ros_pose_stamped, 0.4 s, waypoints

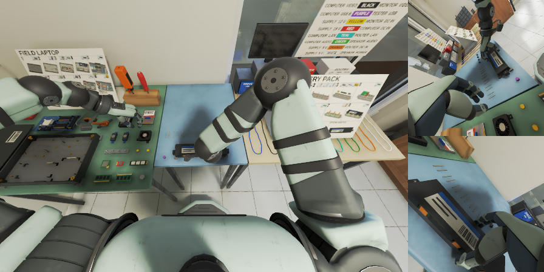R 410 -2 25, 0 3 -100, 100 3 0, 67, tips 12 -1 104, 20 79 105, 5 80 105, -8 35 49. L 449 277 165, 0 0 -100, -34 94 0, 12, tips 13 -27 105, 20 -52 106, 5 -51 105, -8 -34 55. Base. Head 0 58. Camera 123 2 608, 53 0 -85, 0 -100 0
right_pose: {position: {x: 0.4096, y: -0.0020, z: 0.0255}, orientation: {x: -0.698, y: -0.716, z: -0.013, w: 0.010}}
right_gripper: {position: 0.0674}
right_thumb: {thumb_x: 0.0123, thumb_y: -0.0007, thumb_z: 0.1042}
right_index: {index_x: 0.0199, index_y: 0.0790, index_z: 0.1050}
right_middle: {middle_x: 0.0054, middle_y: 0.0796, middle_z: 0.1051}
right_ring: {ring_x: -0.0081, ring_y: 0.0351, ring_z: 0.0487}
left_pose: {position: {x: 0.4490, y: 0.2773, z: 0.1651}, orientation: {x: 0.173, y: -0.985, z: 0.002, w: 0.001}}
left_gripper: {position: 0.0117}
left_thumb: {thumb_x: 0.0128, thumb_y: -0.0272, thumb_z: 0.1047}
left_index: {index_x: 0.0203, index_y: -0.0518, index_z: 0.1058}
left_middle: {middle_x: 0.0052, middle_y: -0.0512, middle_z: 0.1051}
left_ring: {ring_x: -0.0083, ring_y: -0.0339, ring_z: 0.0554}
base: {forward: 0.0000, left: 0.0000, turn_left: 0.000}
head: {pan: -0.001, tilt: 1.014}

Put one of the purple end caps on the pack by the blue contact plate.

right_pose: {position: {x: 0.4095, y: -0.0018, z: 0.0262}, orientation: {x: -0.698, y: -0.716, z: -0.012, w: 0.007}}
right_gripper: {position: 0.0666}
right_thumb: {thumb_x: 0.0124, thumb_y: -0.0017, thumb_z: 0.1042}
right_index: {index_x: 0.0198, index_y: 0.0797, index_z: 0.1049}
right_middle: {middle_x: 0.0054, middle_y: 0.0803, middle_z: 0.1050}
right_ring: {ring_x: -0.0081, ring_y: 0.0339, ring_z: 0.0548}
left_pose: {position: {x: 0.4486, y: 0.2782, z: 0.1650}, orientation: {x: 0.172, y: -0.985, z: 0.004, w: 0.002}}
left_gripper: {position: 0.0121}
left_index: {index_x: 0.0203, index_y: -0.0525, index_z: 0.1058}
left_middle: {middle_x: 0.0052, middle_y: -0.0511, middle_z: 0.1051}
left_ring: {ring_x: -0.0083, ring_y: -0.0333, ring_z: 0.0558}
base: {forward: 0.0001, left: 0.0000, turn_left: -0.001}
